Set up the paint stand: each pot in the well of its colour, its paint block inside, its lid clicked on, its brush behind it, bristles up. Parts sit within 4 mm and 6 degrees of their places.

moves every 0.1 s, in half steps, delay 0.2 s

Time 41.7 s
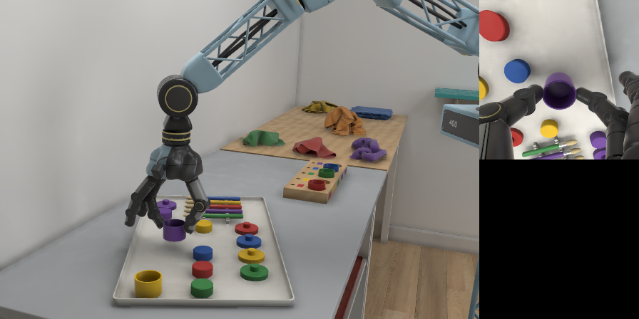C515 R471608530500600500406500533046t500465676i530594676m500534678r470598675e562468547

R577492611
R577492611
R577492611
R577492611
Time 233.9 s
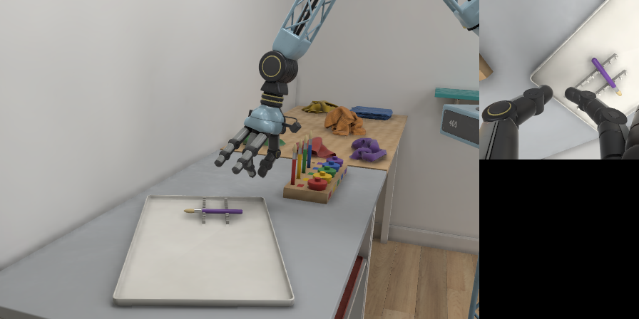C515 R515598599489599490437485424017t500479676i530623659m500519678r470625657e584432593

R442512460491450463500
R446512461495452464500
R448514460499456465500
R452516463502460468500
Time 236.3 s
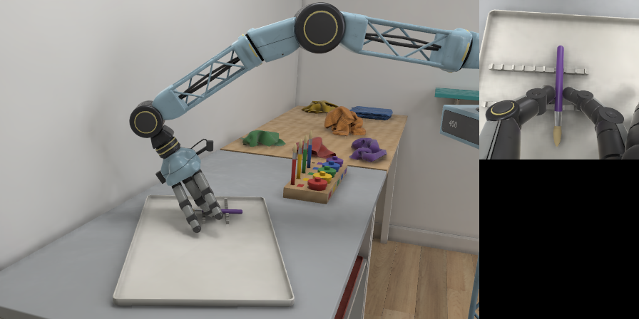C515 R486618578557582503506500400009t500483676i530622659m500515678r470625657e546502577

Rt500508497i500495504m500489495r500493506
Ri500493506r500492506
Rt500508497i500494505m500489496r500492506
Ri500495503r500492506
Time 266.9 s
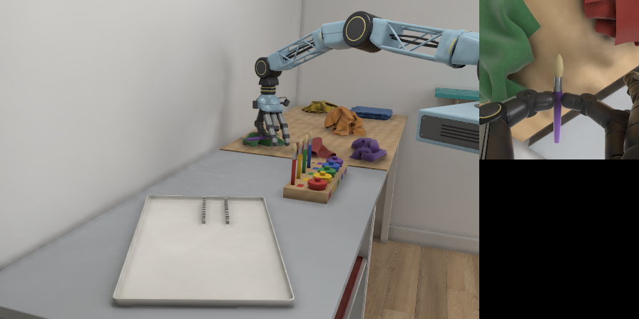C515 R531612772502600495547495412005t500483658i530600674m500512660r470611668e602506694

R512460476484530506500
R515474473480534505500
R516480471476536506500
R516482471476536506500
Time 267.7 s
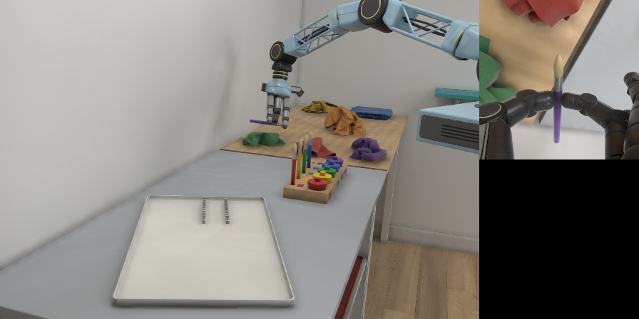C515 R536597762488596473506474404005t500483658i530600674m500512660r470611668e613489697

R519494468471536501500
R519494468471534501500
R519494468469534498500
R519494468469534498500
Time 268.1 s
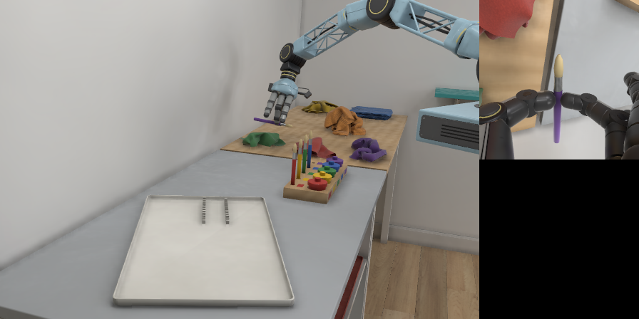C515 R540595754479589460482456412005t500483658i530600674m500512660r470611668e620486700

R517494467468534498500
R519494468468532498500
R517496467466532497500e532498510
R519494468466532497500e532496510
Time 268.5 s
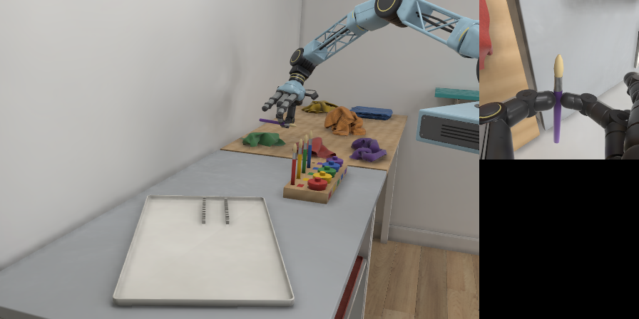C515 R543594747468579448461439431005t500483658i530600674m500512660r470611668e627484703

R519494468464532495500
R519494468464532495500
R519496466464532495500
R519496466462532494500
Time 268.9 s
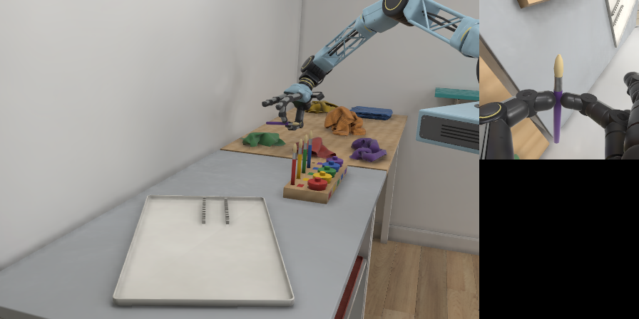C515 R546592740457567439445427459005t500483658i530600674m500512660r470611668e634483705

R519494466460530494500
R517496465460530494500
R517494465460530494500
R519494466458530493500
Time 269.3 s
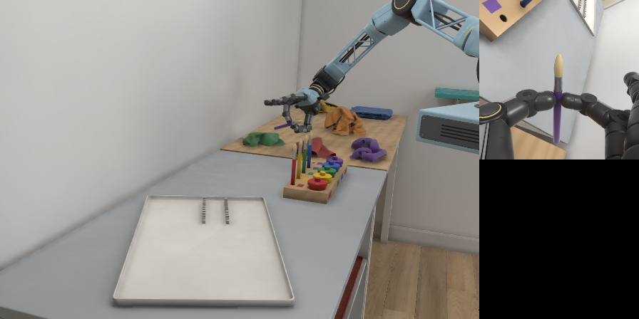C515 R550591733447554434436424489005t500483658i530600674m500512660r470611668e642482707

R519496466459528491500
R519496466457528491500
R518496463456528493500e535500507
R520498464456528493500
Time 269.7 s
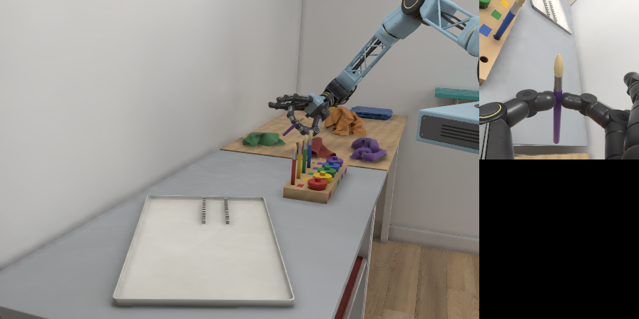C515 R553589725434536434433432530005t500483658i530600674m500512660r470611668e651482709

R520498464455526490500
R520498464455526490500
R520500464454526492500
R520502462454526492500
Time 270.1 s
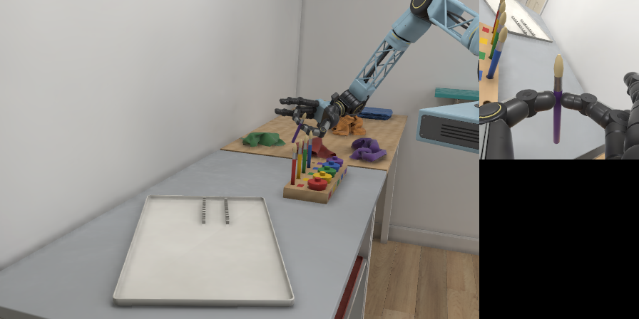C515 R557588718423520440439451562005t500483658i530600674m500512660r470611668e659481711

R521504460455526490500
R524506455455524490500
R527508449459520491500e531502502
R526510455471512493500
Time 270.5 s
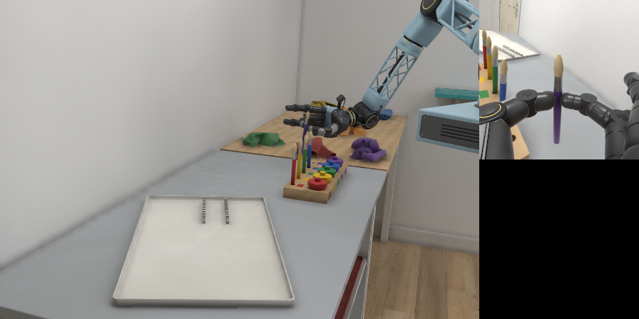C515 R561588709413508452451480585005t500483658i530600674m500512660r470611668e667482712

R522512464485504496500
R517514473492500498500
R513514481494500499500
R507508487496498499500
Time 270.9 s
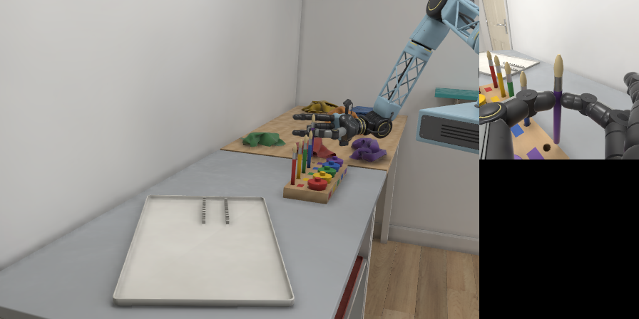C515 R565590702409504458458498591005t500483658i530600674m500512660r470611668e673483712

hold
hold
hold
hold
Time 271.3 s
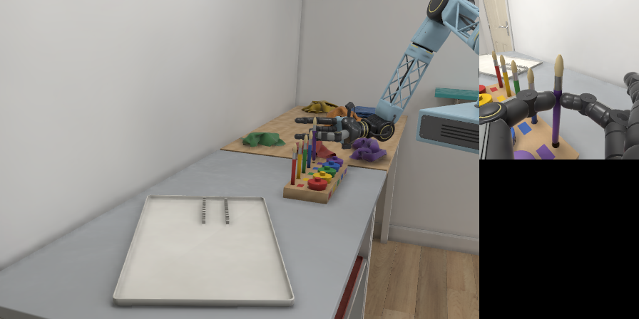C515 R567592699410503457457501590004t500483657i530600674m500511660r470611668e673484713

R500504500
R500510502500500502500
R500512502
R500512500
R500510500
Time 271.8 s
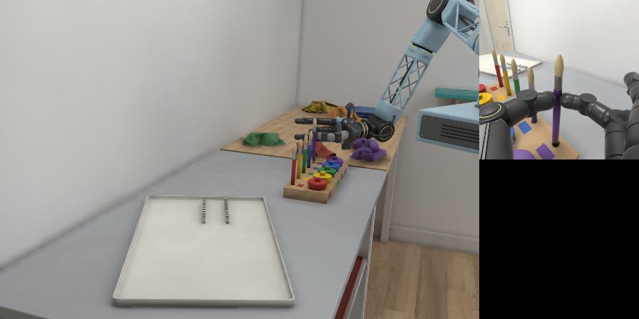C515 R567593699410503457457501590004t500483657i530600674m500511660r470611668e673485713

R500512500
R500512500
R500512498
R500510500
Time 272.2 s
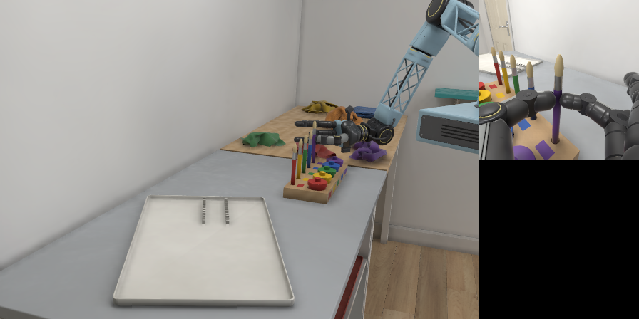C515 R567595699410502457457501590004t500483657i530600674m500511660r470611668e673488714

R500512500
R500512500
R500512500
R500510500
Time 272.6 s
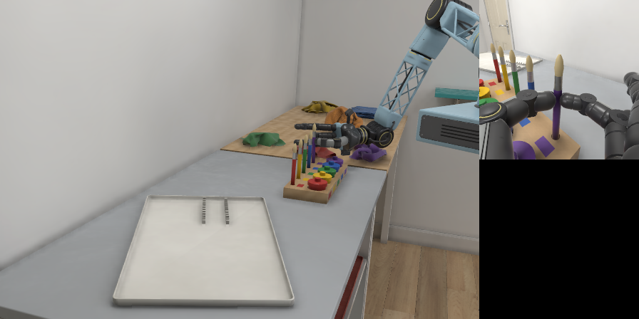C515 R567598699410502457457501590004t500483657i530600674m500511660r470611668e673490714

R500510500
R498506500
hold
R500500500
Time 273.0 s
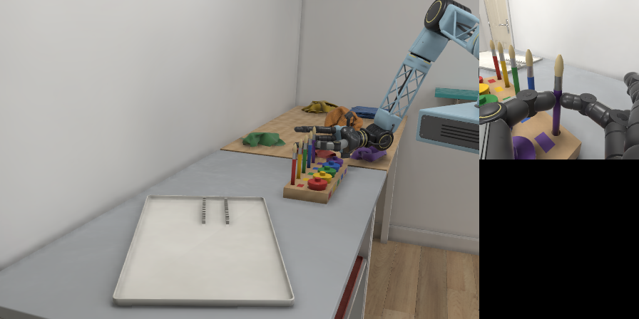C515 R567600699410502457457501590004t500483657i530600674m500511660r470611668e673493715

hold
Rt500502499m500497498
Rt500501500m500499500
Rt500499500m500501500
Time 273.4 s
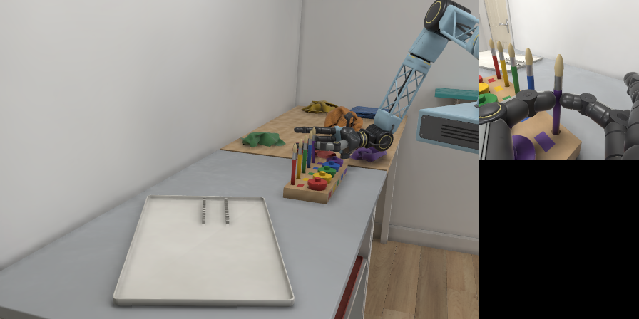C515 R567601699410502457457501590004t500483657i530600674m500511660r470611668e673493715

hold
Rt500498500m500501500
Rt500497500i500507496m500505500r500504497
Rt500494500i500515491m500508500r500507495
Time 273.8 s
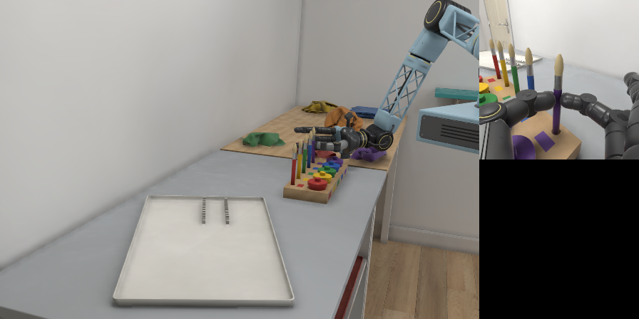C515 R567601699410502457457501590005t500483658i530600674m500511660r470611668e673493715

Rt500491500i500516490m500511500r500510492
Rt500492500i500514490m500509500r500509492
Rt500495500i500511492r500507494
Rt500498500i500508494r500505496
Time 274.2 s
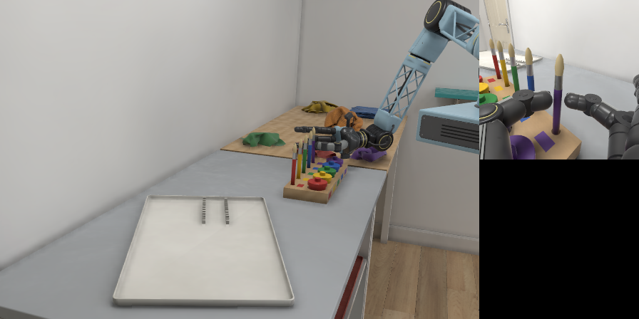C515 R567601699410502457457501590018t500477658i530613666m500519660r470617664e673493715

Rr500503497
R504498501i500501499
R520494509r500501498
R541486519i500501499r500503497
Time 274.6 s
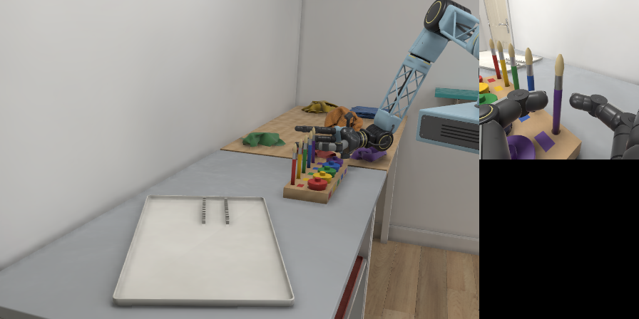C515 R567601699410502457457501590028t500473657i530624658m500524660r470624658e673493715

R554464524r500503497e530462489
R558444525i500503497e529442483
R554428524r500503497
R548424523r500503497
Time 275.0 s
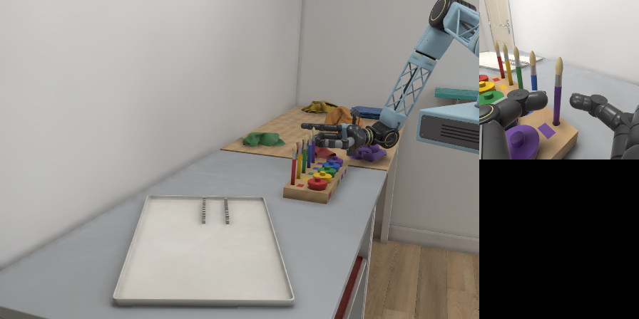C515 R574597702410502457457501590029t500473658i530623659m500525660r470620661e677489714

R539436518i500503497r500506494
R528454511
R515476508500500502500
hold
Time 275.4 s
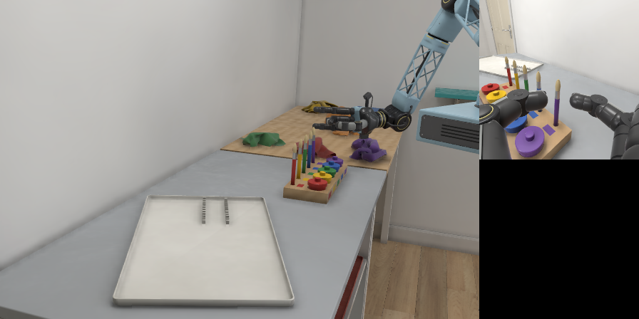C515 R585583707410503457457501590029t500473658i530622659m500525660r470618663e684474709

hold
hold
hold
hold
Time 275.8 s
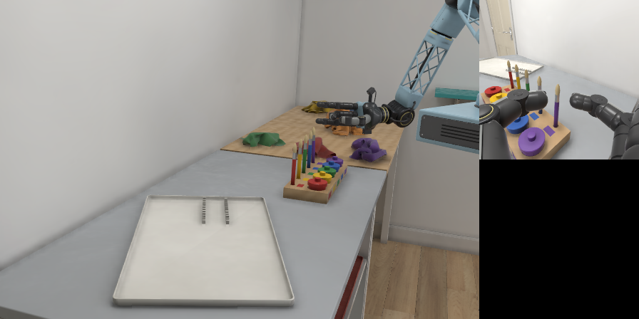C515 R586580708409502458458501591029t500473658i530622659m500525660r470619662e685472708

hold
hold
hold
hold
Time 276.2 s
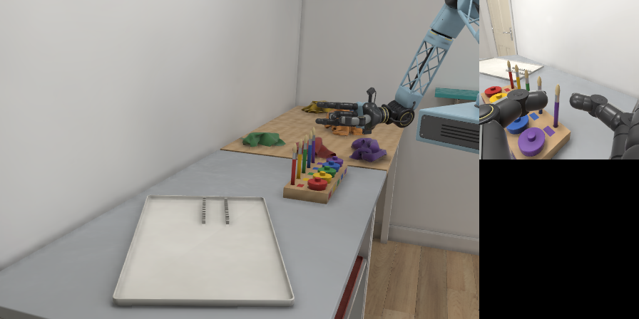C515 R586580708410502457457501590029t500473658i530622659m500525660r470619662e685472708

hold
hold
hold
hold
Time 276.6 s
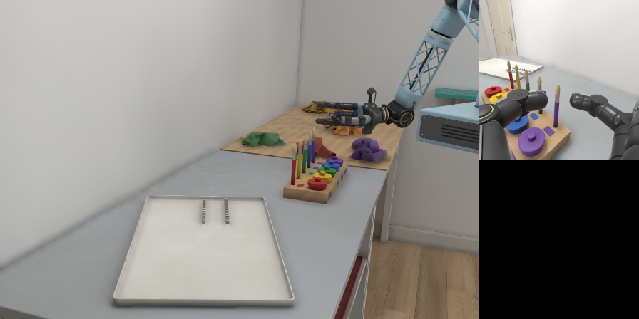C515 R586580708410502457457501590029t500473658i530622659m500525660r470619662e685472708

done
